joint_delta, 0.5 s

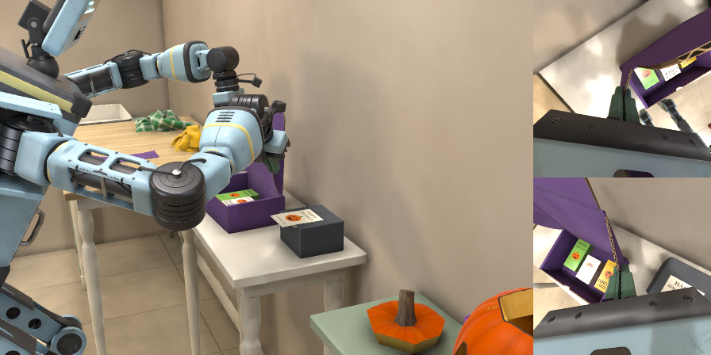R joints 102 45 -58 100 77 -72 8, 622 -182 164, 44 43 -79, 67 -75 -4, 2. L joints 131 22 -90 71 99 -87 6, 626 104 186, 9 -15 -99, -69 -72 5, 2. Torso joints 344. Base. Camera 88 -1473 584, 35 88 -30, 93 -38 -2

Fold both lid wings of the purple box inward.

R489476448662216418915498 L540514445659413557927498 B500500500
